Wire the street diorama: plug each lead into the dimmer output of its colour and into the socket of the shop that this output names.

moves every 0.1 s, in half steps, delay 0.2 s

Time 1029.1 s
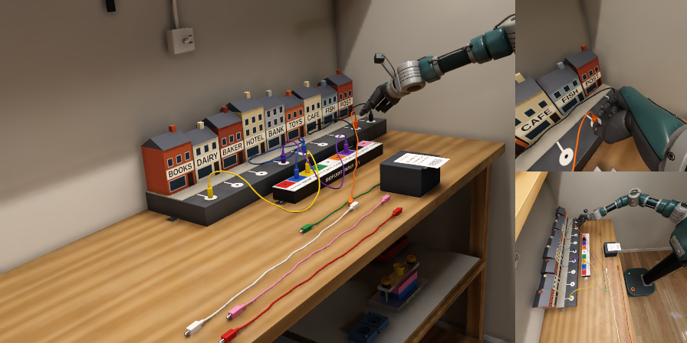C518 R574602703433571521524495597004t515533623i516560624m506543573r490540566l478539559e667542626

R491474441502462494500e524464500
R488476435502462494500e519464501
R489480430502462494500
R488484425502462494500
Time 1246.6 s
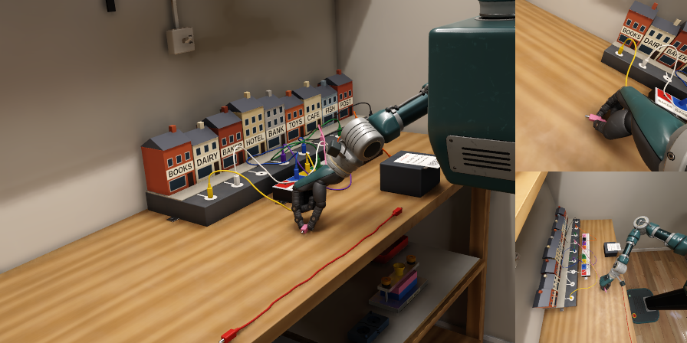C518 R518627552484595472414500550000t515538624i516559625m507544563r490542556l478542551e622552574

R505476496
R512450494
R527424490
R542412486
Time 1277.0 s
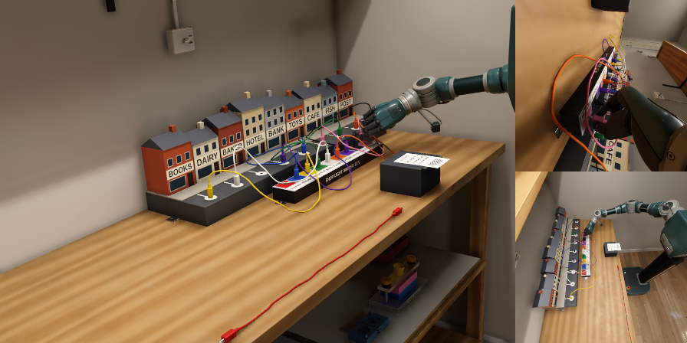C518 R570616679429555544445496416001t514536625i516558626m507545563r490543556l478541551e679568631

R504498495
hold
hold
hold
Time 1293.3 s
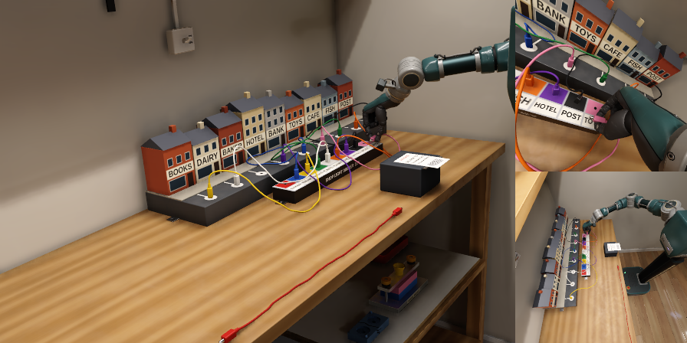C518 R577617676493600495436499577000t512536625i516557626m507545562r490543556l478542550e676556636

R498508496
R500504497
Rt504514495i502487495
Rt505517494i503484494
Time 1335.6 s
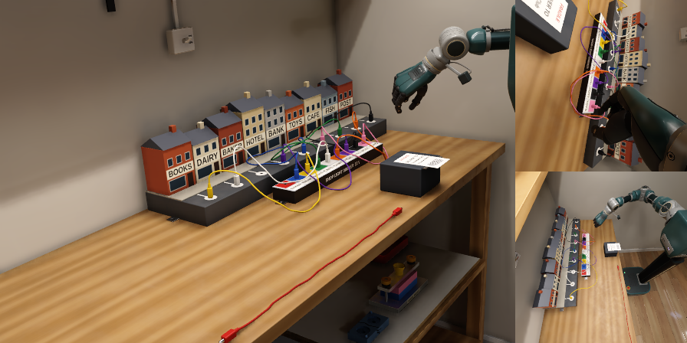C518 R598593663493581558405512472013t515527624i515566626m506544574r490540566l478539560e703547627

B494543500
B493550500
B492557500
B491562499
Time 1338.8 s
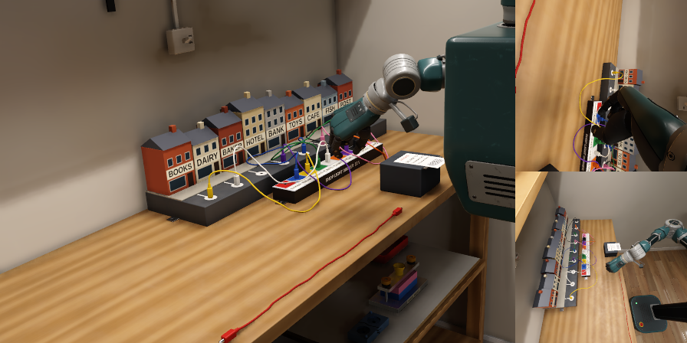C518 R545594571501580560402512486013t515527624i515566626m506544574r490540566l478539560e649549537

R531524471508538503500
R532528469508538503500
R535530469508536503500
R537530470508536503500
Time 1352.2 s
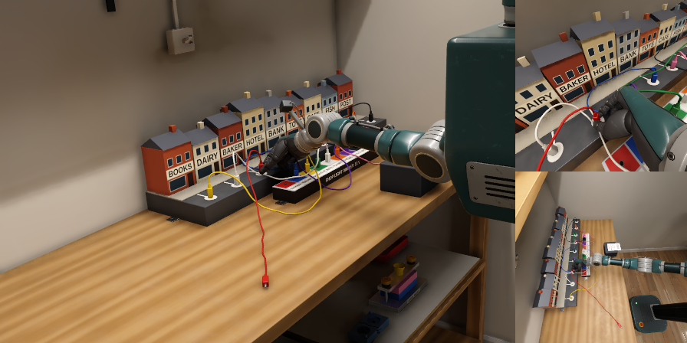C518 R496616616428569497498502600000t516537624i516557626m506545562r490543555l478542550e585584529

R501498496
R501492496
hold
Rt504531486i506467483
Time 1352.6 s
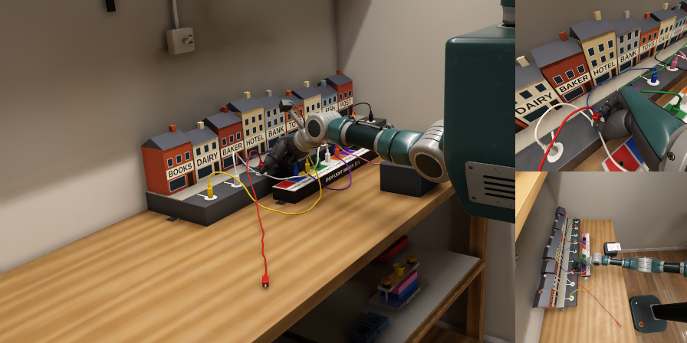C518 R496616616428570497498503600000t516537624i516557626m506545562r490543555l478542550e585584529

Rt503523491i505474489r499501500
Rt502517494i503481492
Rt502520493i504477491
Rt503519493i504478491
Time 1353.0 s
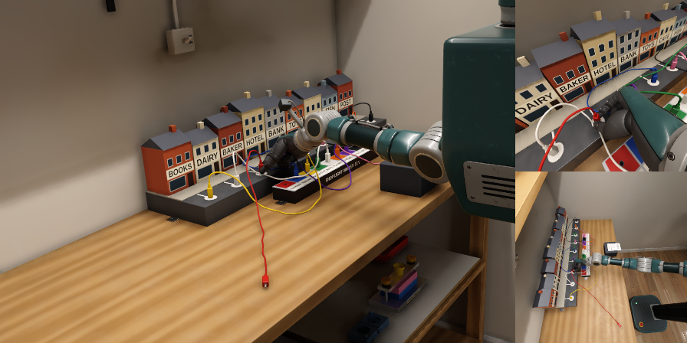C518 R496616616429570496498503600000t514537624i516558626m506545562r490543555l478542550e586584529

Rt504524490i505473488
R501496496t503521492i503477490
R500500497t503522492i503476490
Rt503515494i503483493m500500502r500499502l500499501
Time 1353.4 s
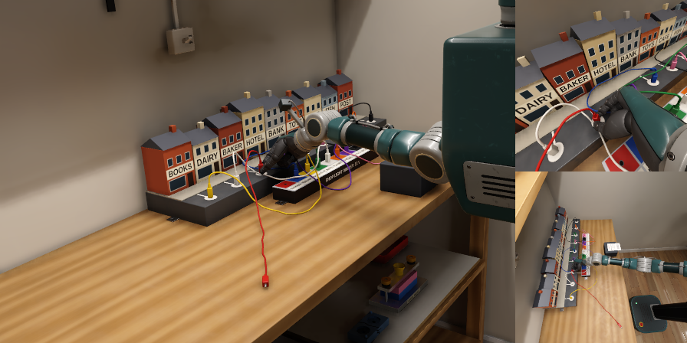C518 R496616616429570496498503600000t515537625i517558627m506545562r489544556l478542550e586584529

Rt502501498i501498497m500498506r501498506l501498505
Rt501491500i499508499m500497508r501496507l501497506
Rt501490500i499510499m500499508r500498507
Rt500489500i499510500r500499505l500499504
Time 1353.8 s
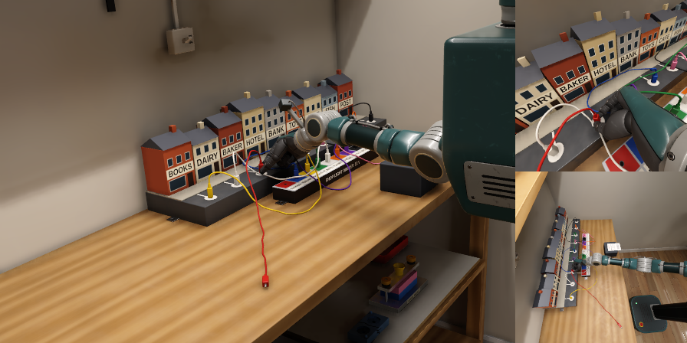C518 R496616616428570497498503600000t514536624i516558626m507545565r490542558l478541552e586584529

Rt500495500i500505500m500501503l500500504
Rt500499500i500501500m500500502l500500504
R504496495l500500504
R515480496500498500500
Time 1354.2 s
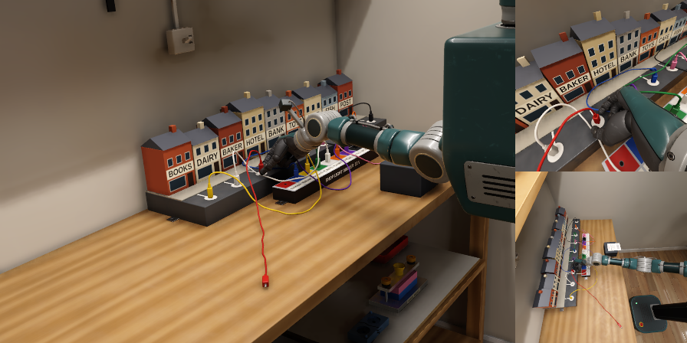C518 R496616616428570497498503600016t515525624i515568625m507544573r490540565l479539558e586584529

R528460496500494500500t500501500i500499500l500500501
R527442490502486501500t500504499i500497499l500500498e539490518
R516438477502474501500t501515497i502487497m500500498r500501498l501500497
R505440462502466501500t500502500i500498500m499500500r499500500l500500498
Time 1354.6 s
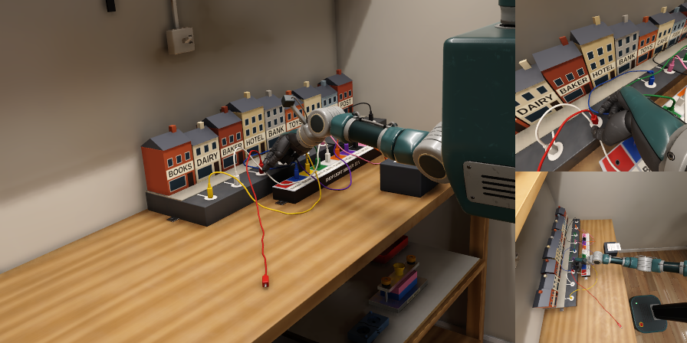C518 R498612616429570495496503600015t515526624i515568625m507543574r490540566l479539562e589584530

R500446446500462500500t501512497i501489497m500500499r500500499l500501498
R500456426500460500500t499492502i498506502m500500502r500500501l500500501
R500464411500460500500i499506502r500500501l500500501
R500474398500462500500
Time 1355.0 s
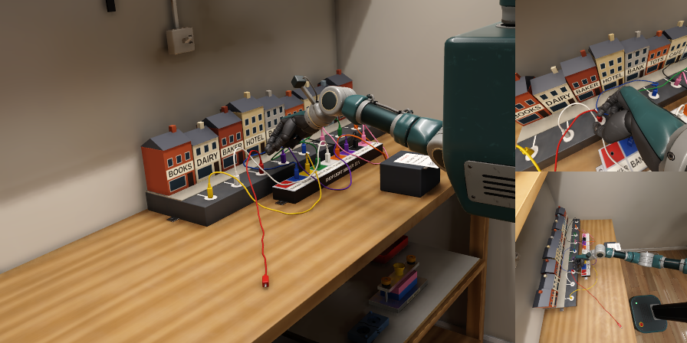C518 R501601609431570481475502597003t516534623i516560624m506543573r490540565l478539559e596582533

R499482393502464501500
R499492388502466501500i500501500
R499498388500466500500
R499504388498468499500
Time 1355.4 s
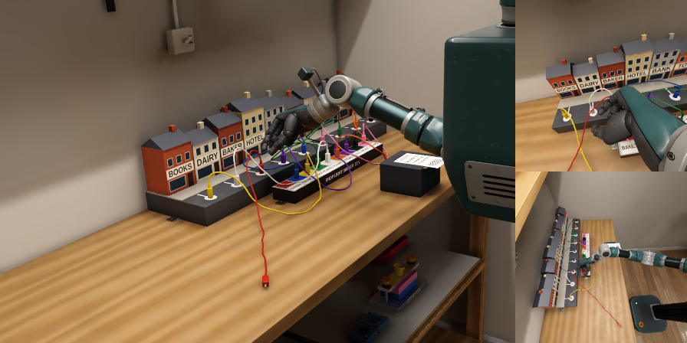C518 R501595589438570464450501587012t515528625i515566626m507543575r490540566l478539560e603585532

R498508390500470500500
R498512390500470500500
R498514390500470500500
R498518390500470500500
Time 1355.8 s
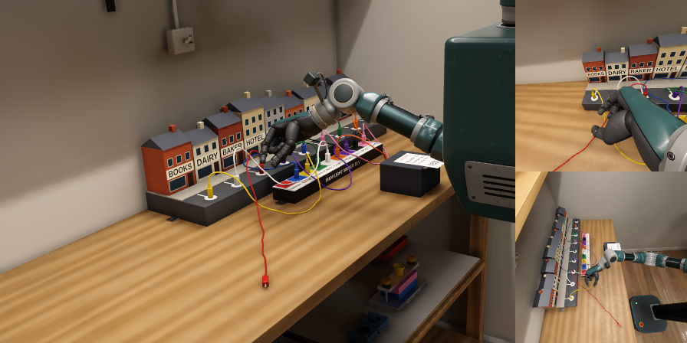C518 R501595566448570451432501574013t515527625i515566625m507543575r490540566l478539560e608590528

R500524391500468500500
R499528393500468500500
R499530396500468500500
R498536397500468500500
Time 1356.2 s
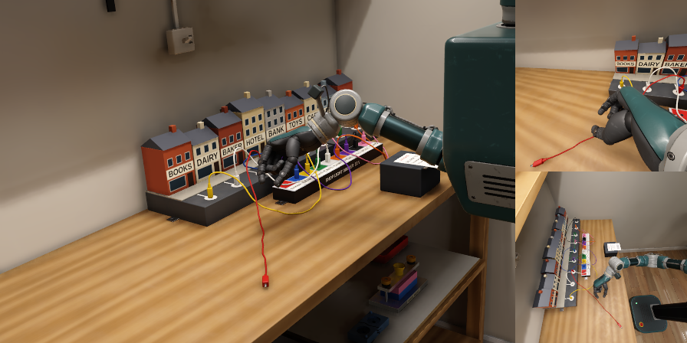C518 R501599543460570442418500557013t515527625i515566625m507543575r490540566l478539560e611594524

R497542399500466500500
R497550406500464500500
R497554416500462500500
R498558434500464500500
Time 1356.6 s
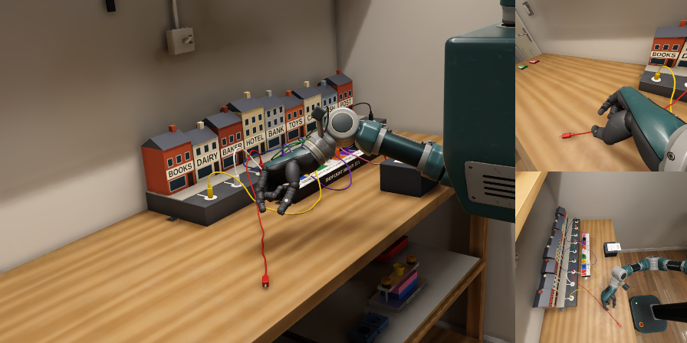C518 R500607522474570434407500537013t515527625i515566625m507543575r490540566l478539560e611598519

R496556450500466500500
R498546469500472500500
R497532480502480501500
R499516492
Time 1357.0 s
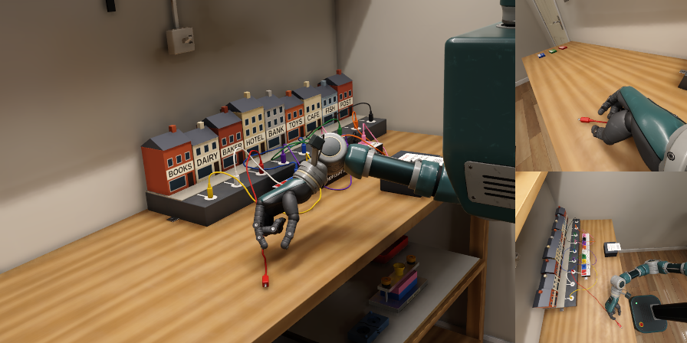C518 R500619507492570429401500511013t515527625i515566625m507543575r490540566l478539560e606601516

hold
hold
hold
hold
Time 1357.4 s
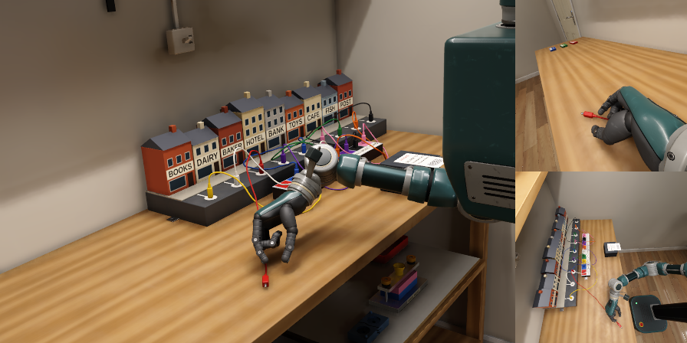C518 R500623505498571429400500503013t515527625i515566625m507543575r490540566l478539560e603601515

hold
hold
R501502498
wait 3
R487500481500494500500
R475502467500488500500
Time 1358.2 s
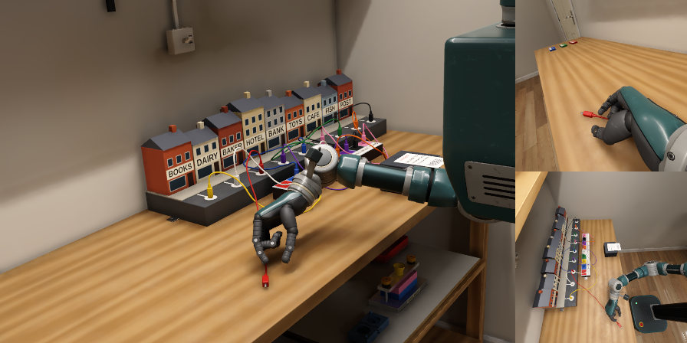C518 R500623505498571429400500503013t515527625i515566625m507543575r490540566l478539560e603601515

R474508464500488500500
R484514471501492498500
R496520478
R500520483
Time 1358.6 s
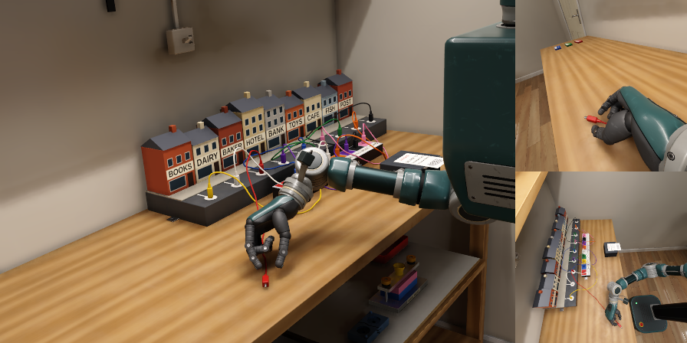C518 R497624501502570429400500497013t515527625i515566625m507543575r490540566l478539560e598601514

R501514488
hold
hold
R501500498
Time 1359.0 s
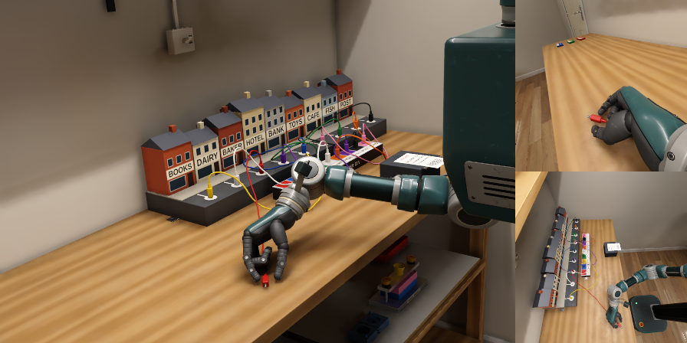C518 R496628497504571429400500495013t515527625i515566625m507543575r490540566l478539560e597602512

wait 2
Rt500506500i500495500
hold
Rt500506500i500494500
Rt500506500i501494500
Rt500505500i501494500
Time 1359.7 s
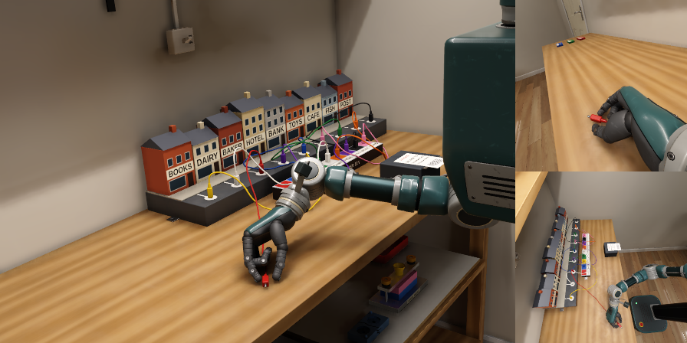C518 R496628497504571429400500495007t515531625i515563626m507543575r490540566l478539560e597602512

Rt500506500i501494500
Rt501511496i502489496m500500498r500500499l501500499
Rt502522491i504478490m500500497r500500497l501500497
Rt503527487i505474486m500500497
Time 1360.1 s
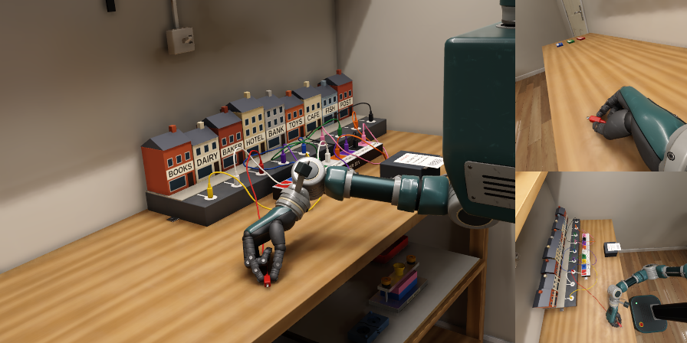C518 R496628497504571429400500495001t515535625i516559627m506543575r490540566l478539560e597602512

Rt502519492i503482492m500500497r500500497l501500497
Rt502514495i503487495m500500497r500500497l501501497
Rt502513495i502487495m500500497
Rm500500497r500500497l500500498
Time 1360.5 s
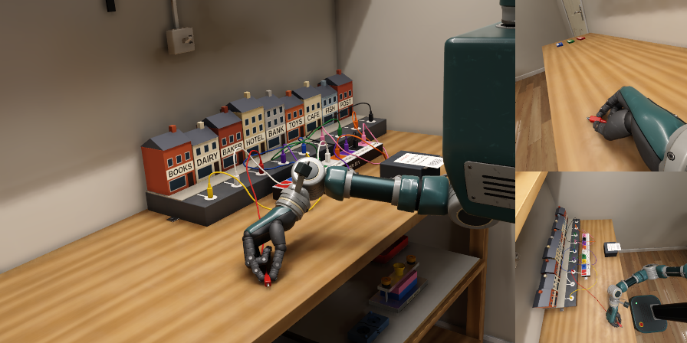C518 R496628497504571429400501495000t515536624i516557625m507543571r490540563l479539557e597602512

Rm500500497r500501497l500500498
hold
Rm500500497r500501498l500501498
hold
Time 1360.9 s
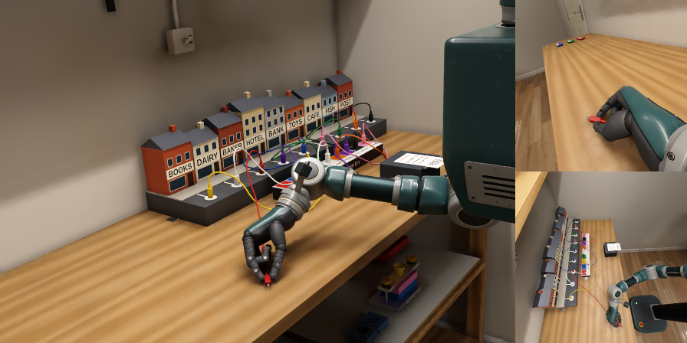C518 R496628497504571429400500495000t515536624i516557625m507544567r490540559l479540553e597602512

hold
R500476500504500501500m500501498r500501499l500501499
R500452503512498501500
R503436512522498504500
R506434522532496503500t503515495i503485494r499501499
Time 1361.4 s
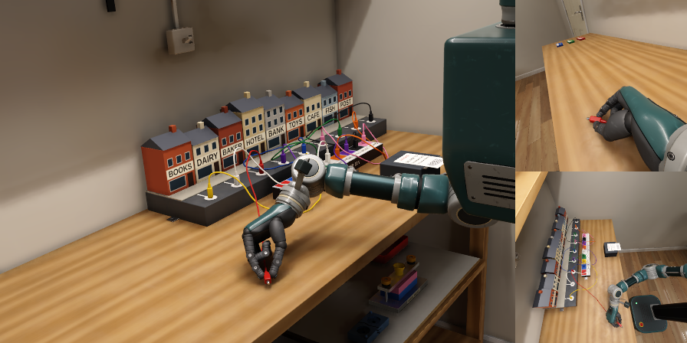C518 R496625498504572431400500495000t515536624i516557625m507544564r490541557l478541552e597602513

R508434540538496505500t503518494i503482493m500500499
R509436556539496504500t503521492i504480491
R510440571539496504500t503524490i504477489
R511446584539496504500t502517494i502484493r500501499l500501499
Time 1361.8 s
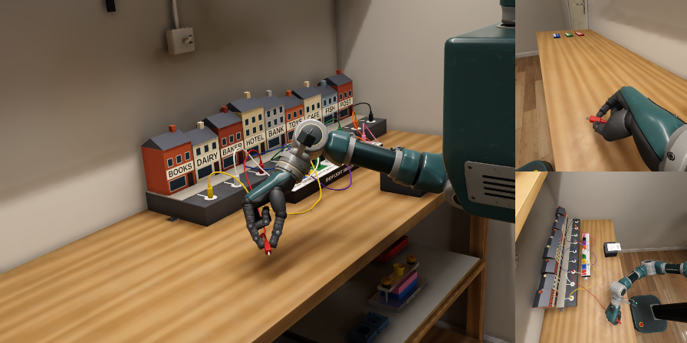C518 R497612505503586449400499492000t515536624i516557625m507545563r490542556l478541551e598596520

R513454594538496505500t503513496i500487495
R514460597536496504500i501487495
R514466599536498504500
R513470601535498503500
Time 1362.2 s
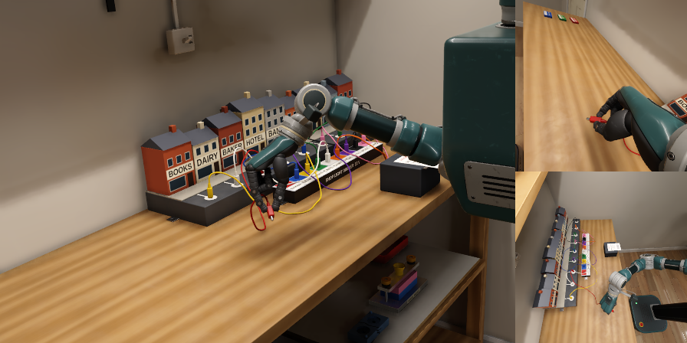C518 R500602525501597475401498489000t515536624i516557625m507545562r490543555l478542550e598587529

R515476602534498505500
R515480602534496505500
R514486604534496505500
R514490604535498503500
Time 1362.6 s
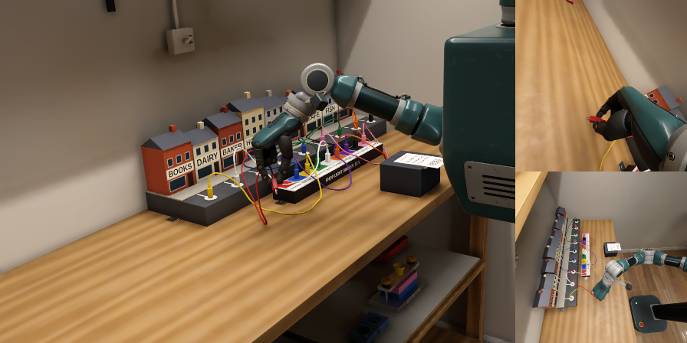C518 R503597547499600499401499487000t515536624i516557625m507545562r490543555l478543550e601579535

R514498604536498504500t503516495i502486495
R514504604538496505500t503514495i502487495
R513512601538496505500t503515495i502485495
R513520594541498505500t503518493i503482493
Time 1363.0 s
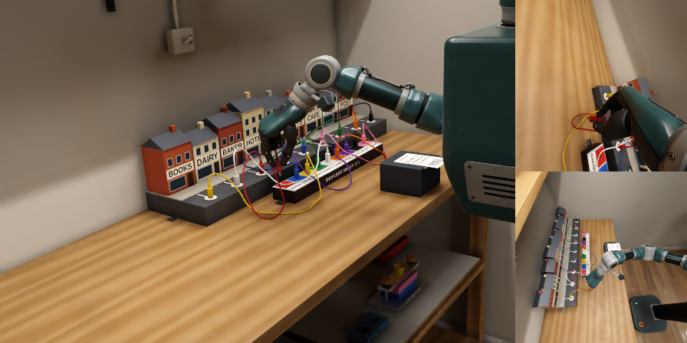C518 R506596571496597524401500485000t516536624i516558625m507545562r490543555l478543550e604574539

R512530583541498505500t503521492i504479491
R508538570541496505500t503524490i505476489
R506546554538496505500t503526488i505474487
R506550536536496504500t503529486i506471485
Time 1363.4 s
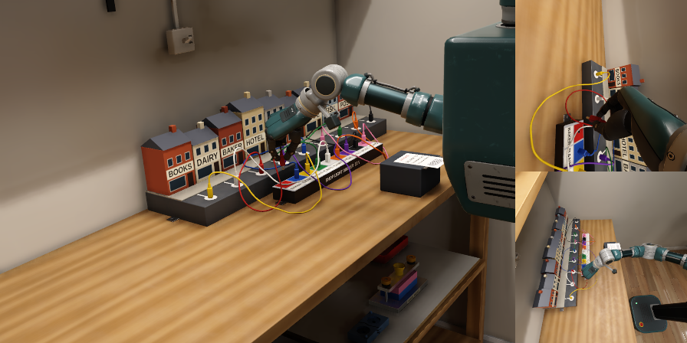C518 R508600591492586550402501483000t516536624i516557625m507545562r490543555l478543550e607574539

R505544521529498504500
R502532511520498502500t503525489i505474487
R499516502t502517493i504482492
R498504499504500501500t501512496i502486495
